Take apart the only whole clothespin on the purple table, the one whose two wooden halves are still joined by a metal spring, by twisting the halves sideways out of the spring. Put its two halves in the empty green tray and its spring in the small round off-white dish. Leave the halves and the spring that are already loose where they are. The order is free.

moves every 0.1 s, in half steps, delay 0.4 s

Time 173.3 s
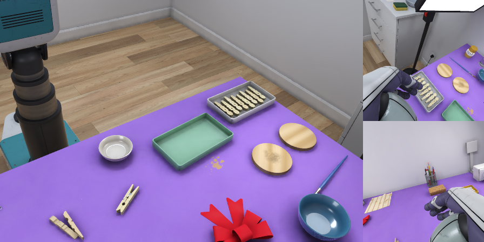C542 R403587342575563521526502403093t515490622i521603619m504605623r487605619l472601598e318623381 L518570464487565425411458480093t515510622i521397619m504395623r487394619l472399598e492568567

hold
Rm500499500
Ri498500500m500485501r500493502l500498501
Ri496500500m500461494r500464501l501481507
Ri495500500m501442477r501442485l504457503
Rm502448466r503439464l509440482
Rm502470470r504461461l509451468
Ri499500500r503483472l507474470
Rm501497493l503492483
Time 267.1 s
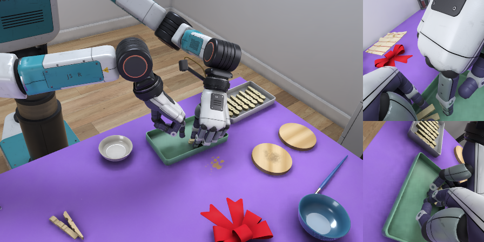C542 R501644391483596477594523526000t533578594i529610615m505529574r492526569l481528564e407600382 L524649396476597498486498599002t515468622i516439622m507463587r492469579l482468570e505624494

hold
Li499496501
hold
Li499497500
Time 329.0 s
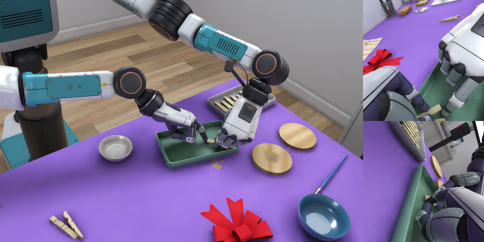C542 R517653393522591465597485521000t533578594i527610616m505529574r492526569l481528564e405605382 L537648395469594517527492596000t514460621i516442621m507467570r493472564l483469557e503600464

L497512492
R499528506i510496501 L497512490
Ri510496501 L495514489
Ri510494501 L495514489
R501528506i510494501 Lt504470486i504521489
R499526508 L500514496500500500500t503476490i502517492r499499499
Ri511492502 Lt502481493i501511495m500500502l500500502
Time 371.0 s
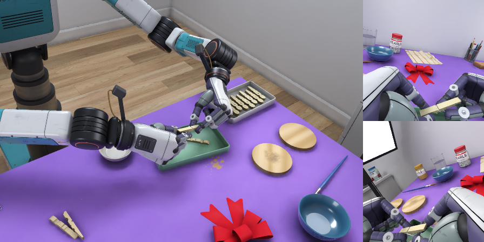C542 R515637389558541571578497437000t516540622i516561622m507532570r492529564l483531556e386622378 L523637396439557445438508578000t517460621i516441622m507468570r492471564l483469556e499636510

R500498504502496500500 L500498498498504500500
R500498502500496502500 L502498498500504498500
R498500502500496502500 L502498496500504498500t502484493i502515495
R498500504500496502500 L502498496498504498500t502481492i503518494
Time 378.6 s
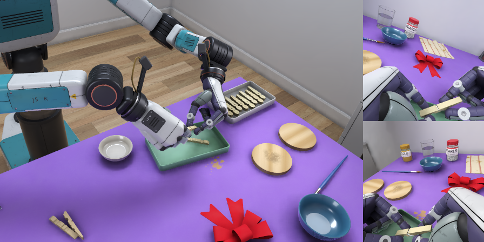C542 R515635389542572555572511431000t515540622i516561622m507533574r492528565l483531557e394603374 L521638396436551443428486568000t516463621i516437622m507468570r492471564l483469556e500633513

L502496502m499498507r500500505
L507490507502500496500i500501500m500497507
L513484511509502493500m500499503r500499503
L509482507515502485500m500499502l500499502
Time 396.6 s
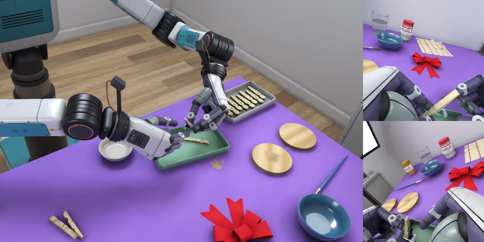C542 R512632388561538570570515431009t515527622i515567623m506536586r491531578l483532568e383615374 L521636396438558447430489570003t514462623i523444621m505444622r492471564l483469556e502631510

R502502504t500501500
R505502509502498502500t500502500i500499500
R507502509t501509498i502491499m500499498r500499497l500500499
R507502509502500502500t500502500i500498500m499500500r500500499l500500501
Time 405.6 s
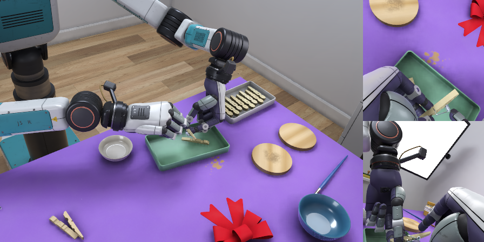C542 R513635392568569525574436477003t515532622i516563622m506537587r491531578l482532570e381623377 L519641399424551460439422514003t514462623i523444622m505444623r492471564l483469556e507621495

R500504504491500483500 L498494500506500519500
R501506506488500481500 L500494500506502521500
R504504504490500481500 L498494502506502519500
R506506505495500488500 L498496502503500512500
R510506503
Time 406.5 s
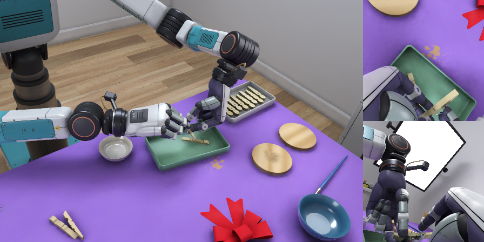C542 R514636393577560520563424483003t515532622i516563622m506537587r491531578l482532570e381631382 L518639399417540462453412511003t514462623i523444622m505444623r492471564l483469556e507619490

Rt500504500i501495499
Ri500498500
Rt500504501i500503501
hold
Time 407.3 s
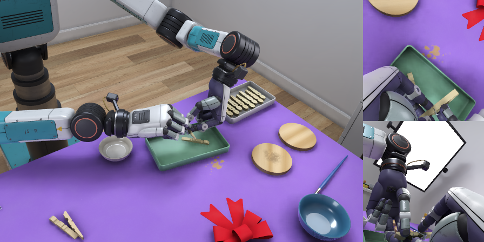C542 R515637393577560520563424483000t515536622i516561622m506537587r491531578l482532570e382632383 L518639399417540462453412511003t514462623i523444622m505444623r492471564l483469556e507620490

hold
Ri500497500
hold
Ri500499500
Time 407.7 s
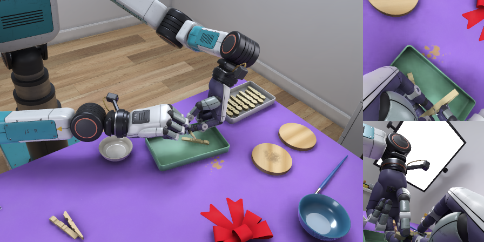C542 R515637393577560520563424483000t515540622i516559622m506537587r491531578l482532570e382632383 L518639399417540462453412511003t514462623i523444622m505444623r492471564l483469556e507620490

R500500502t500504498i501497499m501498498r500500498l501500500
Rt500505498i501496499m501498496r500499496l501499497
Rt500506498l501499496
Rt500507498i501495499m500498496r500499496l501499496
Rt501517492i502485494m500498496r500499496l501500497
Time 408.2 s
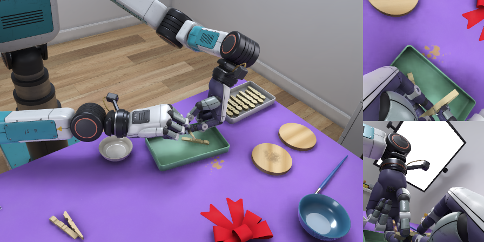C542 R515637393578560520563424483000t516541622i516557621m506537587r491531578l482532570e382632383 L518639399417540462453412511003t514462623i523444622m505444623r492471564l483469556e507620490

Rt503527485i504474488m500498496r500499496l501500497
Rt504530482i506472486m500498496r500499496l501500496
Rm500498496r500499496l501500496
Rm500498496r500499496l501500496
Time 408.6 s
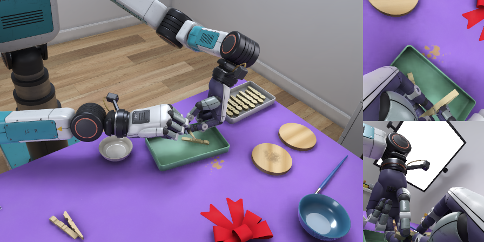C542 R515637393578560520563424483000t516542622i517556621m506537585r491530575l482531566e382632383 L518639399417540462453412511003t514462623i523444622m505444623r492471564l483469556e507620490

Rt504529483m501498496r500499496l501500497
Rm501499496r500500496l500500497 L500498500502498496500
R498494502m501499496r500500496 L498496500503498486500
R498492502 L498494500504496480500
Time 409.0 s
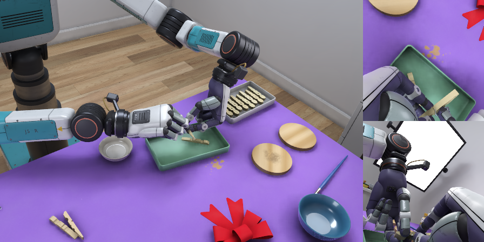C542 R515637393578560520563424483000t516544621i517553620m506536582r492529570l483531561e382632383 L518639399417540462453412511003t514462623i523444622m505444622r492471564l483469556e507620490

R498492502m500499496r500500497 L498496500506494478500m500521487
R498492502t505530483i506474486m500499496 L498496502506494478500
R498490502 L496496502506496478500
R498490502 L496498500506496478500
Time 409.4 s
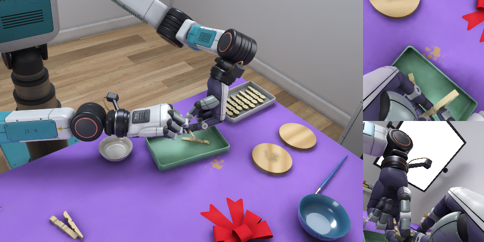C542 R515636393577560520563424483000t515545621i517552620m507537581r492529566l483531557e382632383 L518639399420546462447416509003t514462623i523444622m505444622r492471564l483469556e507619491

R496494500t505522489i504482492m500499496r500500498l501500500 L498496500506496480500
R496494500t504514494i502490496r500500497 L498496502505496484500
R496494500i502491496r500500498 L498496502503496486500
R494492499m501499497 L498498500503496488500
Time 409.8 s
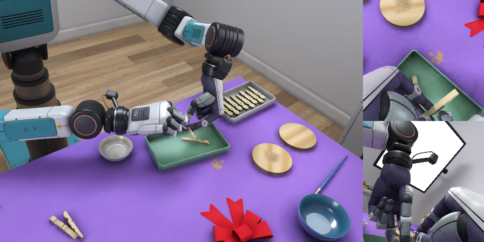C542 R515635393578560520563424483000t514546620i518551620m506537579r492528565l483531557e382632383 L518639399429559461435424504003t514462623i523444622m505444622r492471564l483469556e508618492

R494492501i501490496m501499497 L496498500503498490500
R494494501 L498498500503500492500
hold
hold
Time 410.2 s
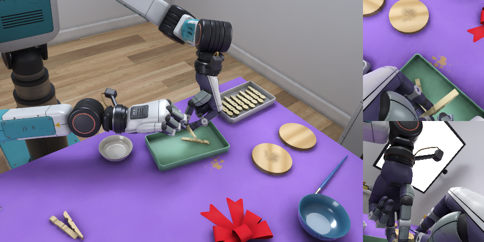C542 R514634393577560520563424483000t515546621i518552620m506537577r492528564l483531556e381631382 L518639399439569461425434498003t514462623i523444622m505444622r492471564l483469556e508617493

L498498500
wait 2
R490492497499498510500 L498498498501506494500
R476488494498498522500 L498498496503516488500
R461486490498496526500t504515493i502488495m500498498 L497498492504524482500
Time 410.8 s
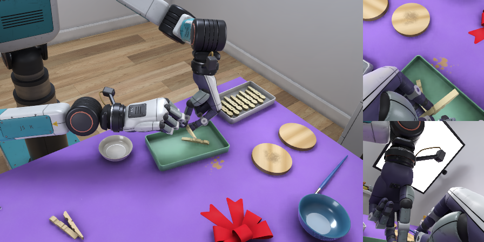C542 R513633393577560520563424483000t515546621i517553620m507536575r492528564l483531556e380631382 L518639399443573462422437497003t514462623i523444622m505444622r492471564l483469556e508617492

R449492489497496528500t505515493 L497498492504526478500
R439494486497496528500t505518491i503485494e456426452 L495498491506528478500
R433496486500496526500t505521489i503482492m500499498e454426458 L495498489506528478500
R433496484500496526500t505524487i504479491m500499497 L495500489504528478500
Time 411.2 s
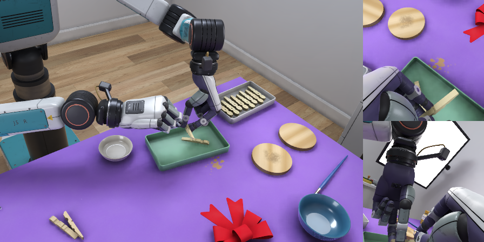C542 R511632392572566520569429484000t515546621i517553620m507536575r492528564l483531556e379627378 L518639399444575466420440501003t514462623i523444622m505444622r492471564l483469556e509616492

R433498486497496528500t506527484i505477488 L495500491504528476500
R439500486497496528500t507529482i505474486 L493502491504528476500
R445502487498496526500m500498498 L493502491504528478500e505486494
R455508490498496526500i505476487 L493502491506528478500
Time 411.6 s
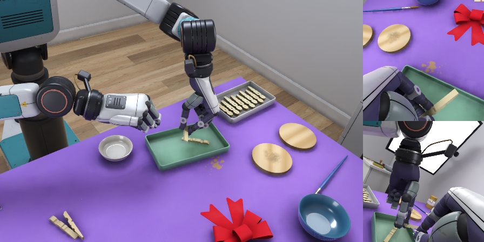C542 R496631389555581521583446487000t516546621i518552620m507535574r492528564l483531556e370612368 L517639397452586482412455518003t514462623i523444622m505444622r492471564l483469556e509614489

R465514493497496528500t507526484i505479489m500499498 L495504491506528478500
R474524494497494528500t507524487i504482491m501499497 L493506491504528478500
R482530494498496524500t506521489i503484493 L493508491504528478500
R488534497499498516500t505514494i502492497 L493512493504528478500
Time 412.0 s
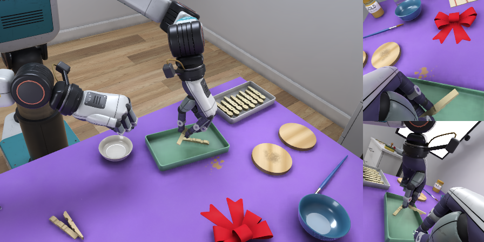C542 R482632386538590520593464490000t515546621i518551620m506534573r492528564l483531556e361600363 L517640395466594494412470536003t514462623i523444622m505444622r492471564l483469556e509612487

R494534499 L493514493504528478500
R498534502i501490497m500499498 L493518493506526480500
R498532502e500510502 L495518493504522482500
R500526500 L496518496501514490500
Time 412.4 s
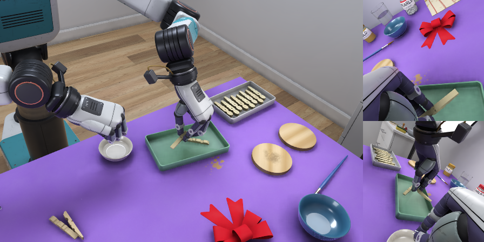C542 R476638385520596519598481493000t516546621i517552620m507534572r492528564l483531556e362595363 L516642393482598504418482554003t514462623i523444622m505444622r492471564l483469556e509611486

R500520500 L498518502
R500518500 L500514502500500500500
R500514500 L500510500
hold
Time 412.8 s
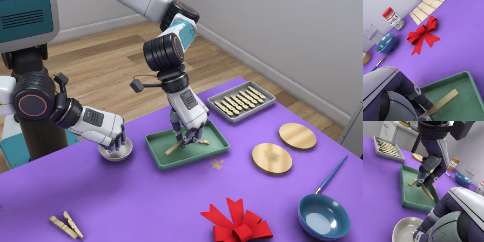C542 R476646385518596520598483494000t517545622i517552620m507534572r492528564l483531556e362597363 L515646392497600509427492568003t514462623i523444622m505444622r492471564l483469556e509611486

Rt503518491i502487495 L500502500
Rt504521489i503484493
Rt505524487i504481492
Rt504519490i503485493m500499499 Lt504473486i499509497m500516490r500500499
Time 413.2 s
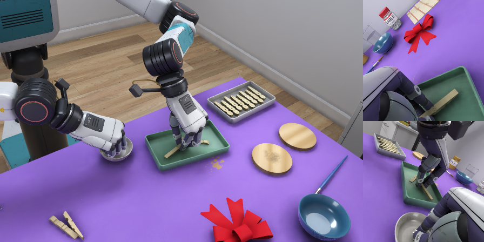C542 R476648385518596519598482494000t517546621i517552620m507534572r492528564l483531556e362599363 L515649392498600509428492568003t514462623i523444622m505444622r492471564l483469556e509612486

R498500500t501506497i501495498r500500499 Lt501490496i500503499m500506497
R498498500t500499500i500501500m501500500r500500501 L500498500t500501500i500499500m500499500r499500500l499500500
R500496500i500501500m500501500r499500500 Lr499500500l500500499
Rt500499500m500501500r500500499 Li499499500m500499500r500500499l501500500
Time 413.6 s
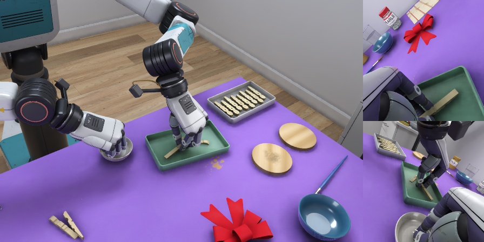C542 R476648385518596519598483494000t517546621i517552620m507534572r492528564l483531556e362599363 L515649392497600509428492568003t514462623i523444622m505444622r492471564l483469556e509613486

Rt500499500i499500500m499500500r500500499 Lt500500499i500499500m500499500r501500500l501500500
Rt500497500i499502501 Lt500502500i500497501m500497500r500500501l500500501
Rt500493500i499507502m500500504r500500503l500499503 Lt500507499i500493501m500492500r500500503l500500506
R498496502t499488500i498510502m500501509l499500508 L500496502t501509499i500490501m501489500l500501507
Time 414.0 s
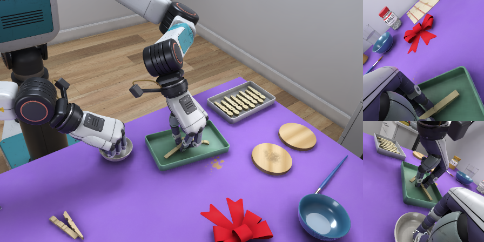C542 R476648384518596519598483494000t517544622i517554620m507534572r492528565l483531556e362599363 L515649392497600509428492568007t514465623i523442622m505443623r491471564l482469556e509613486

R498486502t499486500i499510501m500502511r499502508l499500506 L500486502t501509499i500489501m501488500r500499509l500501508
R500470500i499507501m500502509r499501506l500501509 L500470500t501506500i501488500l500500505
R500450500t499495500m500501506l500501505 L500450500i501494500m501497500r499499506l500499504
R500440500r500501503l500501505 L500440500i500500499r499498505l500498506
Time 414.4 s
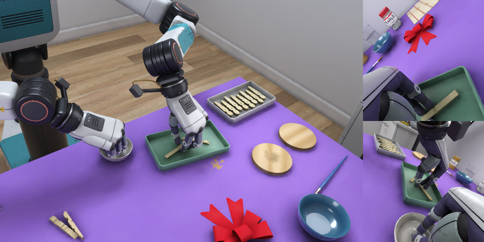C542 R476648385518596519598483494000t516539622i516558622m506534574r492528566l483530557e362599363 L515649392497600509428492568016t514469622i523438623m505437623r492471566l482469559e509613486

R500458500m500501502r500501503l500502504 L498460500m500501500l500498506
Rl500501502 Ll500499502
Rr500501502l500501502 L500500502l500499502
Rl500500502
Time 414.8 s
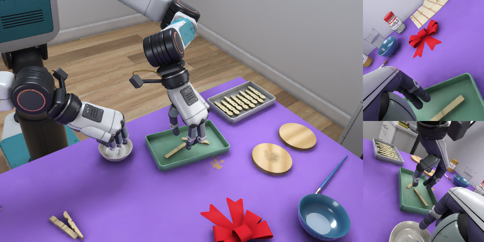C542 R476640384518596519598483493009t515528622i515567623m506536585r491529574l482531566e362596363 L515641392497600509427492568034t515476622i524426623m506428623r492470575l482469565e510610486

Rr500501501
hold
hold
L500498500
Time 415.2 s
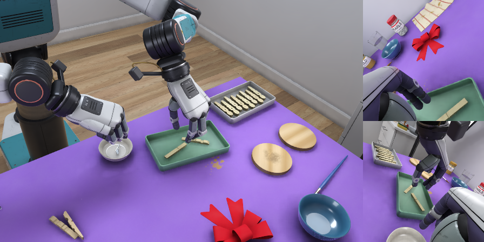C542 R476637384518596519598483494009t515527622i515567623m506537586r492531577l482532569e362594362 L515638392497600509428492568032t515476622i524429623m506429623r491468578l482468569e510608485

Ri500501500 Lt500501500i500499500m500499500
R487484493497506494500t500496500i500504500 L507484513493504493500t500504500i500495500m500495500
R470466481491516487500t500493500i500507500 L519464530481510486500t500508500i500492500m500492500
R460454474486522483500t500490500i500510500 L524450542473514484500t500510500i500490500m500490500e522486586
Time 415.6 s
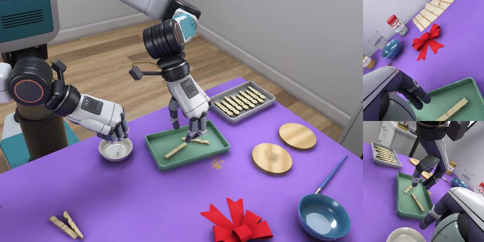C542 R476637384518596519598483494009t515527622i515567623m506537586r492531578l482532570e362594362 L515638392497600509428492568032t515476622i524429623m506429623r491468578l482467570e510608485

R460454474486522483500t500489500i500511500e440488499 L524452544471516483500t500510500i500491500m500490500
R460458474486522483500t500489500i500511500e442496503 L528456543473516484500
R458460472486522483500 L530458543474516482500
R457470470486522483500 L530466547472514481500
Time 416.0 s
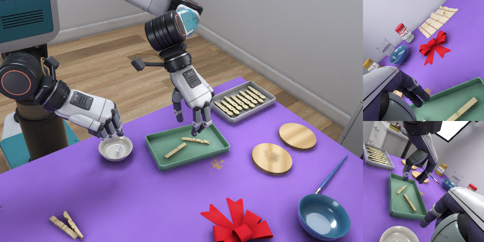C542 R472632381526596513596476487017t515523622i515572623m506537586r492532578l482532570e357593362 L518633396504600500431503572043t515481622i524423623m506423623r491468578l482467570e512608491

R455480468485522485500 L530478549471514483500i500499500
R453484468485522485500 L534484549473516484500
R453486468486522483500 L534484549473516484500
R458488472487520485500 L530488545475514484500
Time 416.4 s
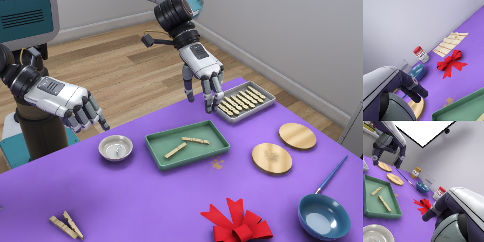C542 R463623375539592497589461475034t515511622i515584623m506537586r492532578l482532570e344593363 L525623405517596478442528577059t515489622i524416623m506415623r491468578l482467570e514604511

R468490477491516487500 L523490536479510488500
R481494486495510493500 L514494521489506493500
R492498495496504498500
hold
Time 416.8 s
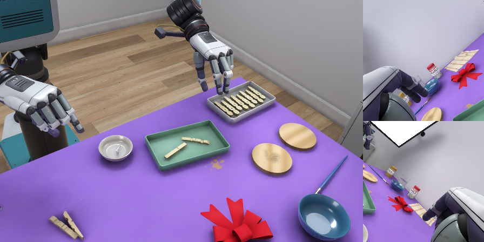C542 R455619368548586482579449466035t515511622i515585623m506537586r492532578l482532570e332597366 L532620414524588459454547575060t515490622i524415623m506415623r491468578l482467570e512600534

R500500500
hold
hold
hold
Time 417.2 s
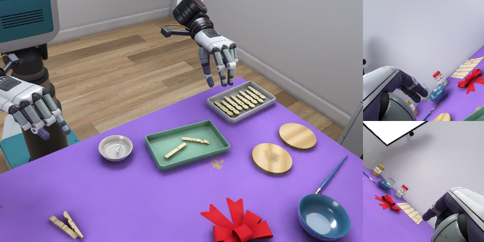C542 R450618364551582474573442463035t515511622i515585623m506537586r492532578l482532570e327599368 L535618418527582450461557572060t515490622i524415623m506415623r491468578l482467570e509596543

hold
hold
hold
hold
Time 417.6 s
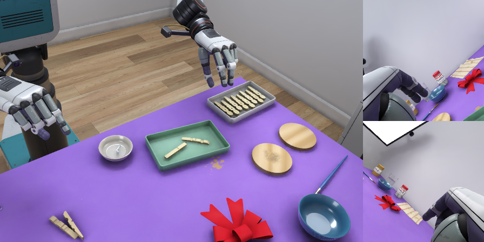C542 R450618364551582474573442463035t515511622i515585623m506537586r492532578l482532570e327599368 L535618418527582450461557572060t515490622i524415623m506415623r491468578l482467570e509596543

hold
hold
hold
hold
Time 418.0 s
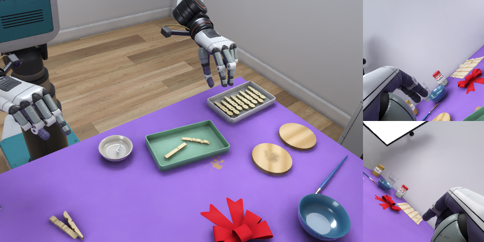C542 R450618364551582474573442463035t515511622i515585623m506537586r492532578l482532570e327599368 L535618418527582450461557572060t515490622i524415623m506415623r491468578l482467570e509596543

done
